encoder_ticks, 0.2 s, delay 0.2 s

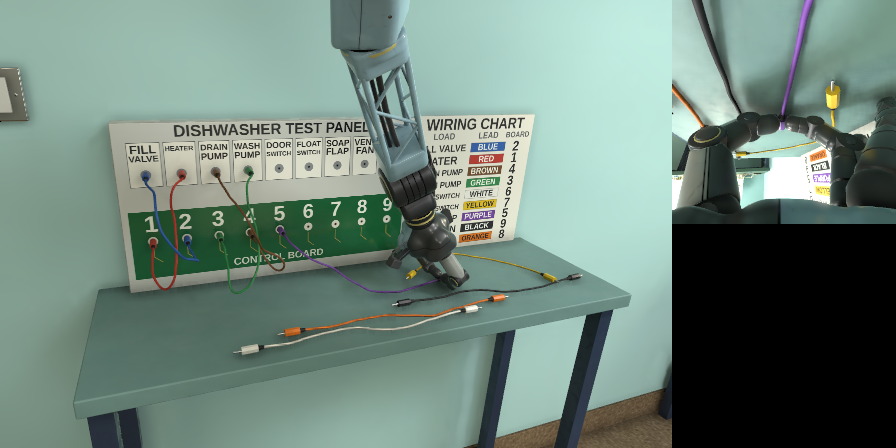R joints -35 79 -43 107 49 17 -20, 639 -145 10, 0 -51 -86, 99 -14 8, 5, tips 0 -17 157, 30 119 161, 0 11 160, -30 112 167. Torso joints 706. Camera 118 626 450, 70 -62 -34, -66 -75 3
1649,2942,1564,3263,2610,2243,1825,5,0,-17,157,30,119,161,0,11,160,-30,112,167,706

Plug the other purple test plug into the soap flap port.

1634,2905,1539,3289,2585,2266,1822,0,0,-7,151,30,106,170,0,-5,150,-30,98,176,706
